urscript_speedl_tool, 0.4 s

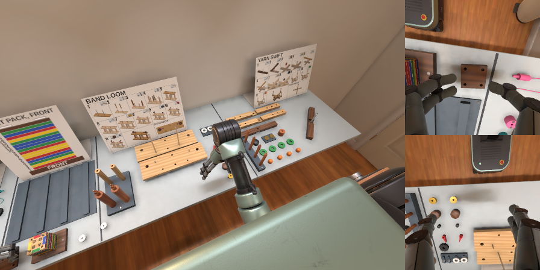R 71 651 324, 0 100 0, -92 0 -38, 126, tips 0 -75 146, 12 74 147, -12 74 147. L -695 755 16, 0 100 0, -89 0 -46, 52, tips 0 35 132, 12 -34 133, -12 -34 133. Base. Camera 787, 0 80 60, 100 0 0

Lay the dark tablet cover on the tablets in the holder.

speedl(in_tool([0.000, 0.000, 0.000, 0.00, 0.00, 0.00]), a=5) # right
rq_move(0) # right
set_thumb([0.000, 0.000, 0.000]) # right
set_index([0.000, 0.000, 0.000]) # right
set_middle([0.000, 0.000, 0.000]) # right
speedl(in_tool([-0.002, 0.006, 0.065, 0.00, 0.00, 0.00]), a=5) # left
rq_move(149) # left
set_thumb([0.000, 0.000, 0.000]) # left
set_index([0.000, 0.000, 0.000]) # left
set_middle([0.000, 0.000, 0.000]) # left
set_base([0.000, 0.000, 0.000])
